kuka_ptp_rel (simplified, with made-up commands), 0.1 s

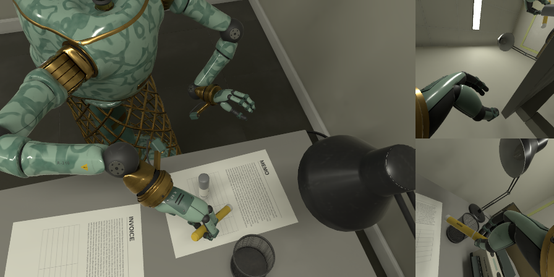R joints 134 66 52 103 -105 -46 39, 494 -282 913, 26 -3 -97, 96 9 26, 10, tips 13 29 105, 17 51 105, 3 52 105. L joints 58 28 44 103 -64 116 -54, 397 108 759, 96 -8 -26, -26 2 -97, 40, tips 13 -13 104, 18 -65 105, 4 -66 105. Torso joints 552. Camera 602 -443 1505, -29 47 -84, 85 53 0

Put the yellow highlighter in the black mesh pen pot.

R: PTP_REL {A1 -0.45, A2 -2.44, A3 -0.19, A4 -2.32, A5 0.09, A6 1.78, A7 -5.06}
R: GRIP(0.0)
L: GRIP(39.6)
